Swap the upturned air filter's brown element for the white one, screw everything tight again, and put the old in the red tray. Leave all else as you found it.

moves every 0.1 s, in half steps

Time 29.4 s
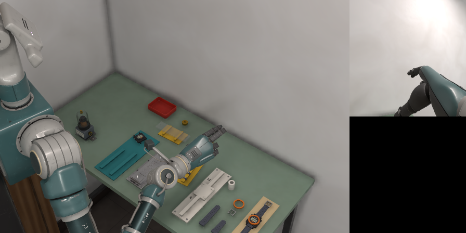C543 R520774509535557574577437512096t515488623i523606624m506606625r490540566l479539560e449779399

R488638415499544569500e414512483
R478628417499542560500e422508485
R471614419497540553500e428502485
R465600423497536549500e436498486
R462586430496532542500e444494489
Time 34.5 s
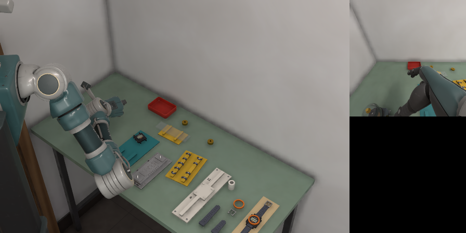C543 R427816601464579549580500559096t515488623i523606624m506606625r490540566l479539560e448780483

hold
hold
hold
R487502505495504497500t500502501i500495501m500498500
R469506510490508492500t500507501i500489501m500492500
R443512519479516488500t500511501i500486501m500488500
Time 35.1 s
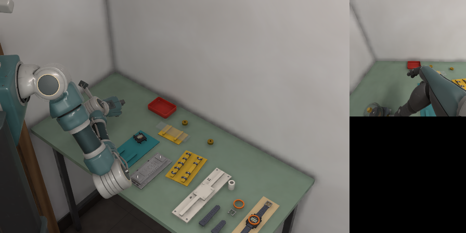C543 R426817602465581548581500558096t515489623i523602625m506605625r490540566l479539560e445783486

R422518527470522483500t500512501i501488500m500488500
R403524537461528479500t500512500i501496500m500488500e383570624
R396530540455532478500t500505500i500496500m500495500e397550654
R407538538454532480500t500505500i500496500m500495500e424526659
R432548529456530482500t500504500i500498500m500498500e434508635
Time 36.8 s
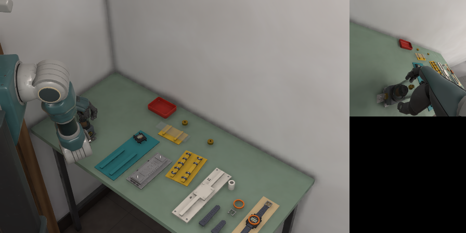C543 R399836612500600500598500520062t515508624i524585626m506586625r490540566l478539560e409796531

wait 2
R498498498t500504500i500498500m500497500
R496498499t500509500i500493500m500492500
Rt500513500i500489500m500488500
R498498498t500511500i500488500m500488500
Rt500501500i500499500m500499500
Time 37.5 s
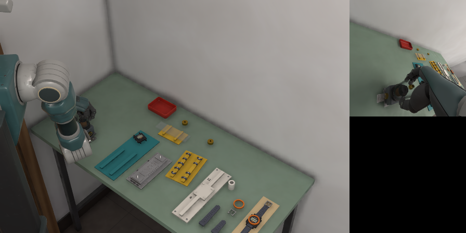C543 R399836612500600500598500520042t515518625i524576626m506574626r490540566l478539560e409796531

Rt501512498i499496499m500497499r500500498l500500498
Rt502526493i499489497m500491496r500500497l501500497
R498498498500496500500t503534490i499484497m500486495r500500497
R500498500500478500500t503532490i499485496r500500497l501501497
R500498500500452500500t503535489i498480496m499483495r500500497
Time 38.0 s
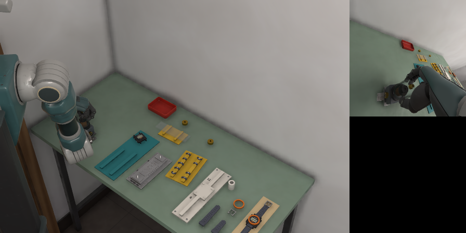C543 R398836611500600500597500525039t516520624i524575625m506573624r490540563l479539556e411796531

R500496500502420500500r500500497l500500498e592496469
R498496502502394500500t499535488m500486495r500500497l500500498
R496496503502380500500t496536488i499480495l500500498
R494496501502376500500t495536488m501488496r500501497l500501498e650452484
R494496499502378500500
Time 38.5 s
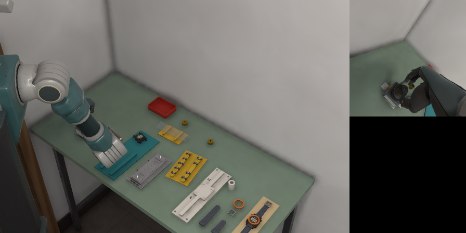C543 R399836612501600500535500593039t514520624i524575626m505573625r490540558l479540553e439791524

R495496497502378500500t501535488m500484494l500501498
R493498495500378502500t503534488r500501499e634402542
R493498493500380502500
R495496493500392502500
R495496493500402502500t507534489r499501499l500501500
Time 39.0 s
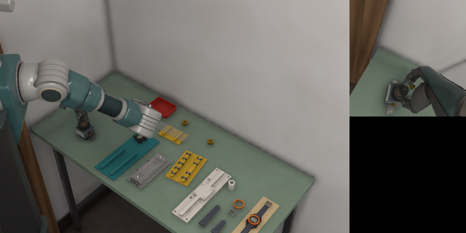C543 R399836612501600500448500586039t511521624i524575625m505574625r490541557l478541551e468769535

R495496493498412502500
R497498493498418502500
R497498493500422500500
R497498493500418500500
R494498491498408500500
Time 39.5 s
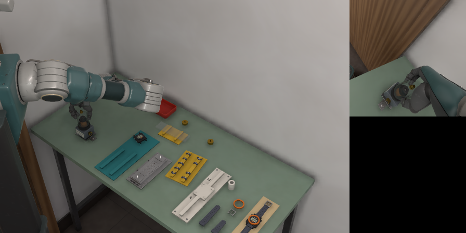C543 R399836613501600501403501524039t512520624i524575625m505574625r490542556l478542551e472757550

R494496491498398500500t508534488r500501500
R496496491498390500500
R496498491498384500500
R496498491498380500500e425502579
R496498489500378500500e421494580
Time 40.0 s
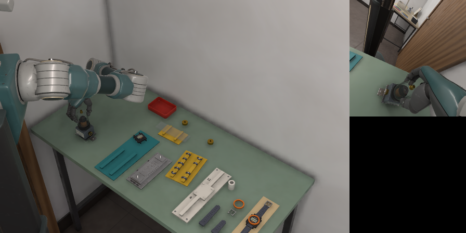C543 R399836613500600501418500443039t513519624i523574625m505573625r490543556l478542551e458759566

R498498490500378498500e421488576
R500498490500378498500e423482569
R500498492499378496500e428482558
R500498492499378496500t506537488i498483496m501486495e437484546
R501498494499380496500e448484536
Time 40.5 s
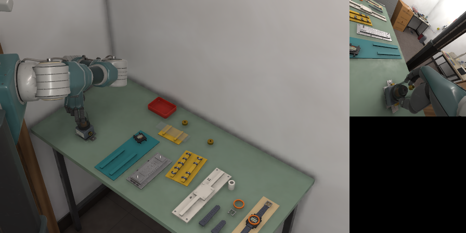C543 R398836612499600501518501402039t516518624i523573625m506571624r490543556l478542551e441755581

R503498493499382496500
R503498495500400498500
R501498496500424498500t503531492i499486497m500489497e487480517
R502498498500456498500t500512498i500495499m500496499
Rt499500500i500501500m500501500
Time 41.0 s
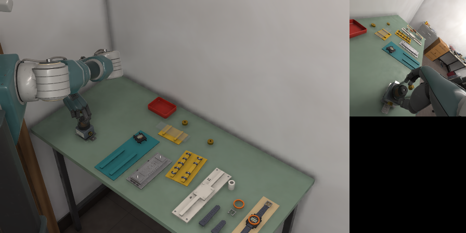C543 R399836612499600500574501433041t517517625i524574625m506571625r490543556l478542551e436751586

Rt500499500m500501500
Rt500499500i500502500m500502500
Rt500499500i500502500m500502500
Rt500497500i500504500m500504500
Rt501497499i500502500m500503500
Rt501498499i499500500
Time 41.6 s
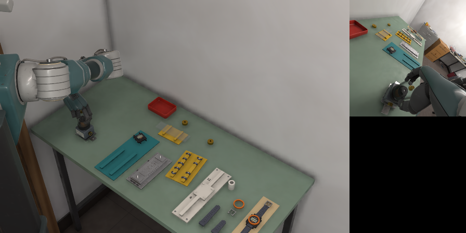C543 R399836612500600500574500433048t516513625i523578625m506576625r490543556l478542551e436751586

Rt500501500i500499500m500501500r500499502l501498503
Rt499502500r500498506l500499503
Rt499503500i501500500m500501500r500499504l500499504
Rt499502500l500499502
Rr500500502l500500502
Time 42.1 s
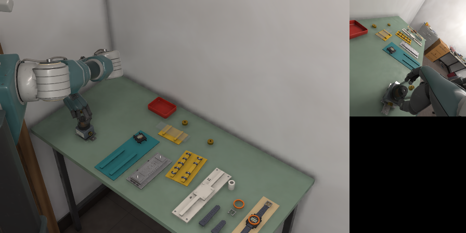C543 R399836612500600500574500433048t516514624i524577625m506577625r490541561l478540555e436751586

R498498498500510500500t499495500i500506500m500506500l500500502
R498498498500532500500t499492500i500510500m500510500r500500502
R498498500500560500500r500500502l501500502
R500500500500590500500r500500502
R500500500498610500500r500500502e525514481
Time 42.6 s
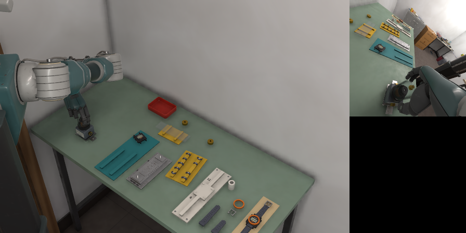C543 R398836612500600500553500415064t515508624i524587625m506587625r490541564l478540558e437753584

R500498498498618500500l500499501
R498498498500618500500r500499501
R500498498500616500500r500499501
R500498498500616502500e573506446
R500498498500618502500l501500501
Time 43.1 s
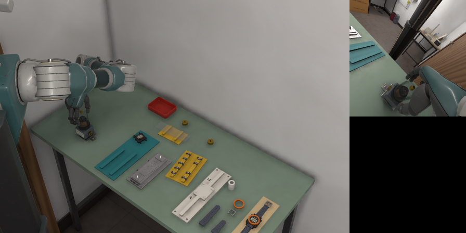C543 R399836612500600499447500415066t515507624i524587625m506587625r490540566l478539559e450756575

R499498496500618500500
R499498496500618500500
R497498496502614502500e574488427
R497498496502608502500
R497500496502600500500
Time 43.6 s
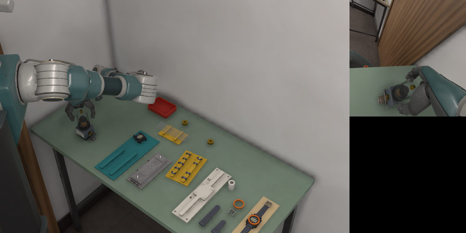C543 R399836612500600499400500498066t515507624i524587625m506587625r490540566l479539560e469755558

R497500494500592500500e535492451
R495498495500584502500e522514445
R493498495500580502500e507542429
R493498495500580502500e486572415
R495498495500584500500e469586410
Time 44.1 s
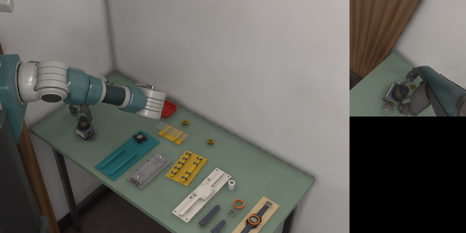C543 R399836612499600499425500566066t515507624i524587625m506587625r490540566l479539560e472761542

R499500496500592498500
R500500498502604498500
R500500500502616498500t500506500i500495500m500496500
R498500498500620500500m500495500
R498500498500620500500i500495500m500495500
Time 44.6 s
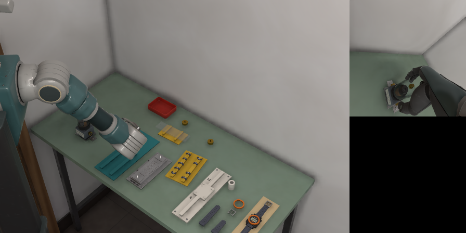C543 R399836612499600500505500600058t515511624i524583625m506584625r490540566l479539560e452785524

R497500496500620498500t501506500i500497500r500500499l500500499
R495502497498620498500t500501500i500499500m500499500r500501500e347550510
R493500497498620498500t500499500r500501500e372528544
R493500497498612498500r500500501e395512556
R494498499498590498500l500500501
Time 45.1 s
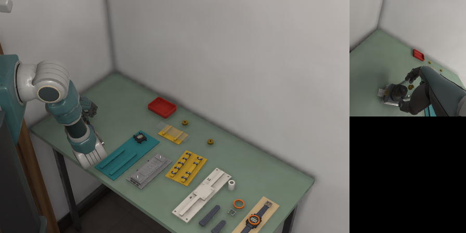C543 R399836612500600501583500556053t515513624i524581625m506582625r490541566l479539559e420796527

R493498497498562498500
R493498497498530498500
hold
Rr500500499
hold
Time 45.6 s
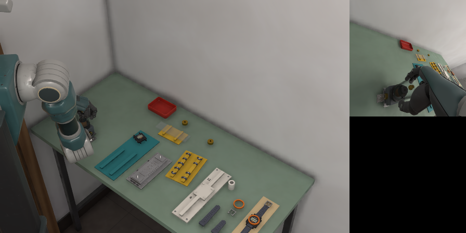C543 R399836612500600500597500522054t515512624i524581625m506582625r490540567l478539560e411796532

R497500496500500500500
hold
Rt500505500i500495500m500496500
R498498498t500510500i500490500m500490500
Rt500511500i500489500m500488500
Rt500505500i500498500m500499500l500500499
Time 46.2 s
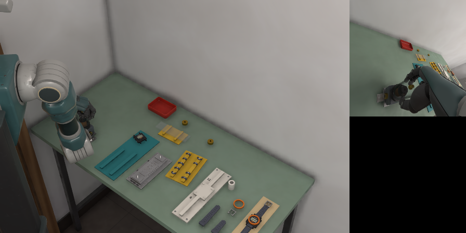C543 R399836612500600500597500522042t515517625i524575626m506574625r490540566l478539560e411796532

Rt502518496i499493498m500496498r500500498l500500498
Rt503531491i498486497m500490496r500500497l501500497
R500500498500492500500t504533490i498484496m499487496r500500497
R500498500500470500500t504535489i498479495m499484495r500500497l501501497
R502498500502442500500r500500497
R502498500502412500500r500500497l500500498e604492468
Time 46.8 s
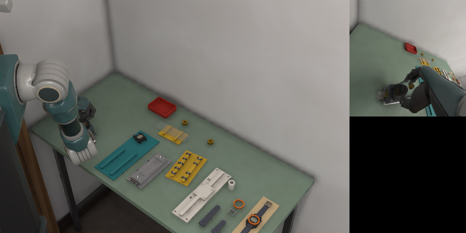C543 R399836612500600500591500541039t514520624i524575625m505572624r490540561l479540555e416796529

R500498498502392500500t504532490i498482496m501488496r500500497l500500498
R498498498500382500500t504535488i498480495m500487496l500500498
R498498498500380500500r500501497l500501498e647444491
R496498499502380500500i497480495m500486495l500501498
R495498497502380502500
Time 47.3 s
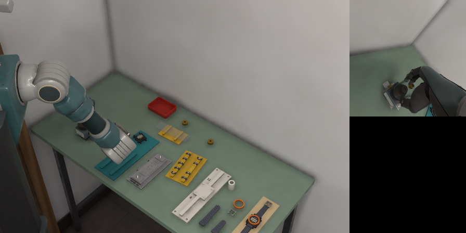C543 R399836612501600500518500598038t515521624i524575625m505573625r490541557l478541552e450786525

R493498495500380502500r500501499l500501499
R493498495500384502500
R493498493500396502500
R493498493498406502500i498479495m500484495r499502499e552408580
R495498493498414500500e531422578
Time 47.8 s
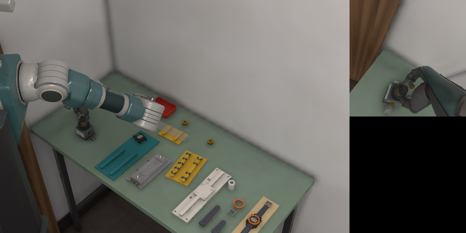C543 R399836612501600500431500572039t512521624i524576625m505574625r490542556l478542551e472763540

R497498493500420500500
R497498493500424500500
R495498493498418500500t507533489
R495498493498406500500
R495498493498396500500
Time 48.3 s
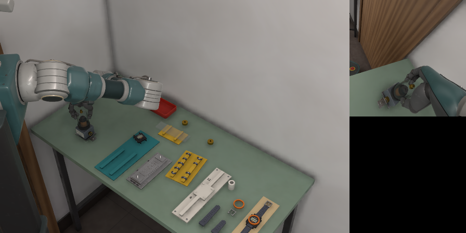C543 R399836613501600501400501510039t513521624i524576625m505574625r490543556l478542551e470756554

R494498491498388500500
R496498491498382500500
R496498491498378498500
R496498491500378498500t508534489e417494579
R498498490500380498500e421482576
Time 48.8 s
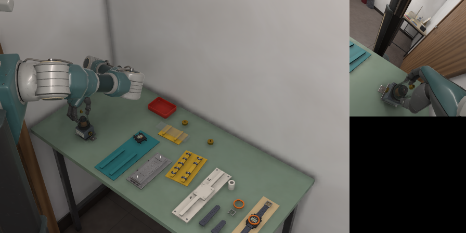C543 R399836613499600501430500429039t513520624i524575625m505573625r490543556l478542551e453758571

R500498490499380496500e425478567
R500498492499380496500e431482556
R503498493499380496500t505536488m501487496
R503498493499380496500
R503498495499386496500
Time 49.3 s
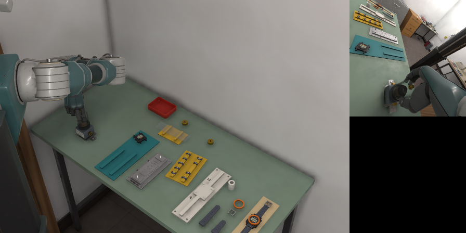C543 R398835612499600500534501406039t517519624i524574625m506571625r490543556l478542551e439754583

R504498497499406496500
R502498498499434496500t501525494i498487497m500492497e483476519
R502498498502466498500t500506499i500497499m500498499
R502498500t500499500i500501500m500501500
R502498500500498498500t500499500i500501500m500501500
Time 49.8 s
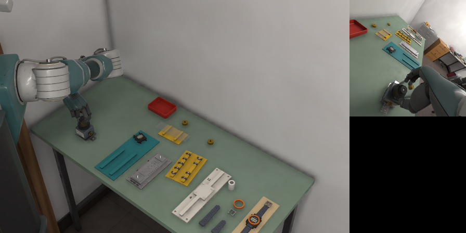C543 R398835612499600500574501433042t516517625i524575625m506572625r490543556l478542551e436750586

Rt500499500i500502500m500502500
Rt501499500i500503500m500503500
Rt501497499i500504500m500505500r500499502l500499501
Rt500499499i500501500r501496503l501498505
R498498498502506500500t499497500i500503500m500505500r500498506l500499504
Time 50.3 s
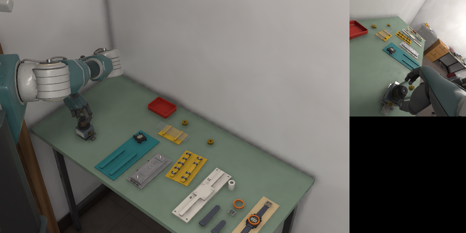C543 R399835612500600499575499433050t516513624i524579625m506577625r490541558l478541553e436750587

R498498498502526500500t499493500i500508500m500509500r500499504l501498503
R498500498500554500500i500508500m500509500r500500503l501498503
R498500498500586500500r500500502l501499503
R500500498500608500500r500500502
R500498498500616500500r500500502l500500502e538514475
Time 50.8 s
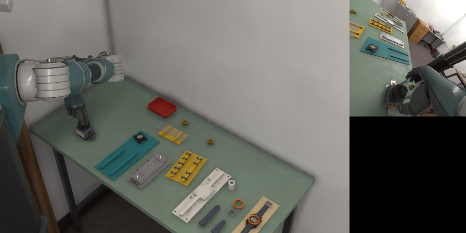C543 R399835612501600500530500404065t515507624i524587625m506587625r490540563l479539558e438753584

R500498498500618502500r500500502
R500498498500618502500r500500502l500500501
R501498496498618502500e572510448
R500498498500618502500
R498498498500618500500
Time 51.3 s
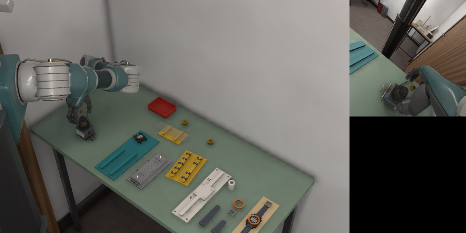C543 R399835612500600499442500419066t515506624i524587625m506587625r490540566l478539560e454756572

R497498496500618500500
R499498496500616502500e572488427
R499498496502610502500
R499500496502602500500
R495500495500592500500
